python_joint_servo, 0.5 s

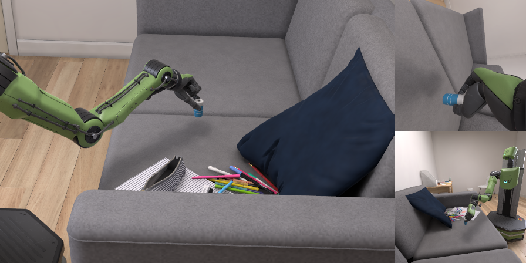R joints 41 -1 71 -58 -57, 746 -177 579, 45 -49 -75, 73 68 0, 13, tips 15 26 124, 15 64 125, 6 45 63, -10 43 56. Torso joints 354. Camera -468 -1371 1539, 60 59 -53, 71 -70 3
arm.servo_j([0.711, -0.019, 1.235, -1.013, -0.996])
arm.gripper.move(0.013)
arm.move_thumb(0.015, 0.026, 0.124)
arm.move_index(0.015, 0.064, 0.125)
arm.move_middle(0.006, 0.045, 0.063)
arm.move_ring(-0.010, 0.043, 0.056)
torso.move(0.354)

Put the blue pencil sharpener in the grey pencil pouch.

arm.servo_j([0.505, 0.111, 1.759, -1.408, -0.815])
arm.gripper.move(0.000)
arm.move_thumb(0.016, 0.040, 0.120)
arm.move_index(0.017, 0.051, 0.121)
